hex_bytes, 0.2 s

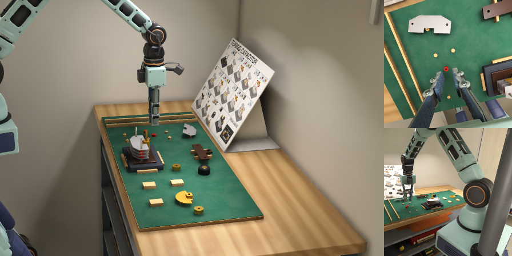R -99 772 1939, 1 100 0, 25 -1 -97, 23. Base. Camera 851, 1 38 92, 100 -3 0

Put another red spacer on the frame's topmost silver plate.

8027ED8348017E27FFD49800800800
